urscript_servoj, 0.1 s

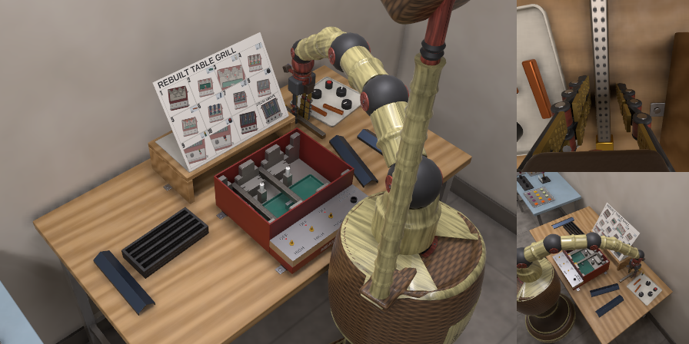R joints 32 63 20 45 0 53 155, 699 -414 30, 0 0 -100, 12 99 0, 35. Torso joints 293. Base. Camera -389 1013 1503, 48 -53 -70, -74 -67 0
servoj([0.5564, 1.1049, 0.3407, 0.7772, 0.0040, 0.9172, 2.7070])
rq_move(187)
set_torso([0.293])
set_base([0.000, 0.000, 0.0000])

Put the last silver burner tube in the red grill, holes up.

servoj([0.5557, 1.1095, 0.3457, 0.7773, 0.0027, 0.9015, 2.7085])
set_base([0.000, 0.000, -0.0002])
